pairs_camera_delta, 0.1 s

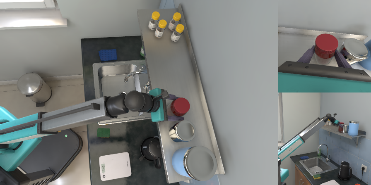R 181 74 853, 73 16 66, 7 95 -31, 81. Camera 2359, 13 -31 -94

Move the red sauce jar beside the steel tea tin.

position x=+0 y=+0 z=+1 rotation rx=+0.0 ry=+0.2 rz=+0.0 grip=+13
